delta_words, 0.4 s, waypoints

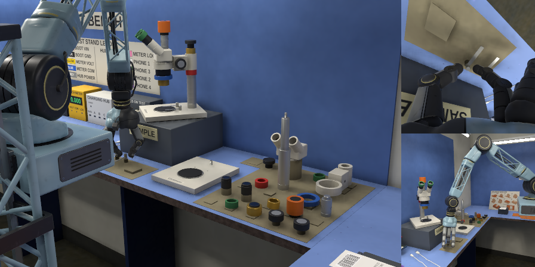R -284 558 1645, -3 99 13, -98 -5 17, 21, tips 0 -24 176, 30 125 157, 0 21 178, -30 125 157. Base. Camera 599, 0 29 96, 100 2 0

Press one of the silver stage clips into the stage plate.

R right 0 close 11t500506500i500500500m500493500r500500500
